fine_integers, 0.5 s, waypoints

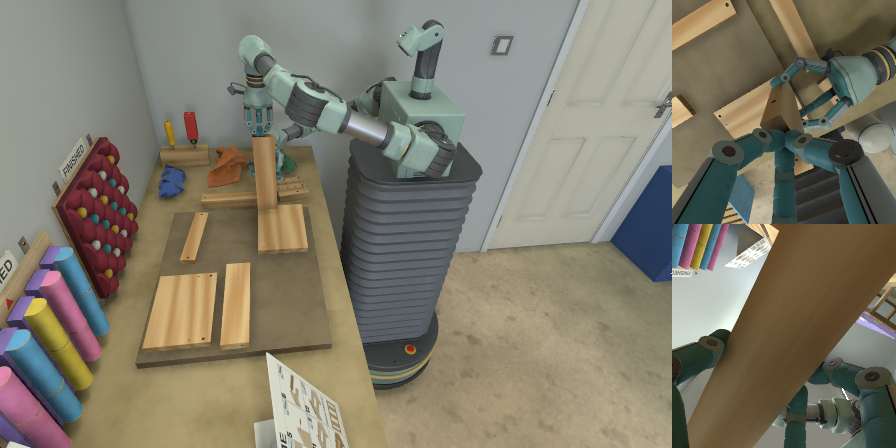R 476 -67 185, 3 100 0, -100 3 -1, 55, tips 0 -56 146, 11 22 141, -12 22 141. L 504 -65 341, 1 -1 -100, 0 -100 1, 0, tips 0 8 146, 6 -3 146, -6 -3 146. Base. Camera 485 1097 900, -16 -76 -63, -98 16 6
47583,-6708,18487,-11859,12163,11815,5490,0,-5608,14605,1136,2224,14052,-1229,2213,14092,50386,-6522,34078,31340,-24,155,0,0,846,14647,606,-256,14589,-562,-261,14589,0,0,0

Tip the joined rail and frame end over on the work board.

47744,-6765,18283,-11855,12241,11853,4017,0,-1353,13551,923,-476,13266,-680,-447,13276,50629,-6577,36295,31434,-72,-36,1853,0,1654,14645,1517,-944,14655,-1481,-847,14655,-1,-13,-4
